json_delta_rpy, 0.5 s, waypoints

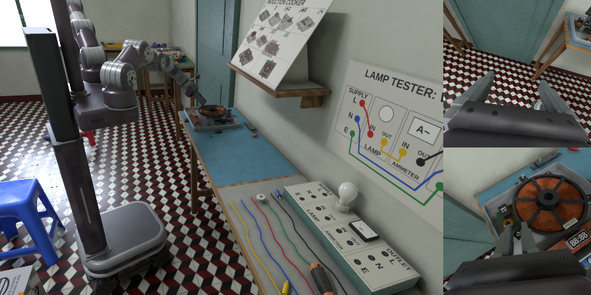R 595 60 74, 53 -47 -71, -67 -74 -1, 20. L 216 505 141, 74 -13 -66, -19 -98 -2, 94. Base. Camera -214 -1205 603, 53 70 -49, 81 -58 5

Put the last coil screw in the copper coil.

{"right": {"position": {"x": -0.1, "y": -29.6, "z": 35.1}, "rotation": {"roll": 0.0, "pitch": -0.2, "yaw": 2.1}}, "left": {"position": {"x": -0.5, "y": 0.2, "z": 0.0}}, "base": {"forward": 0.0, "left": -0.1, "turn_left": 0.0}}
